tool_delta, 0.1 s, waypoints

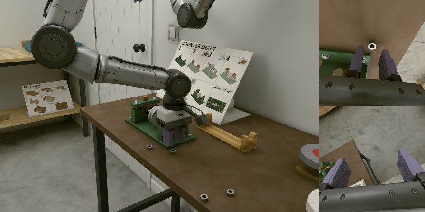R -108 -17 1452, -73 64 -21, -27 1 96, 94. L 49 387 772, 0 100 0, -83 0 -55, 31. Base. Camera 437, 1 34 94, 100 -2 0

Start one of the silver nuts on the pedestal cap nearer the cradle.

R500500500 L500501500500500500500 B499500500
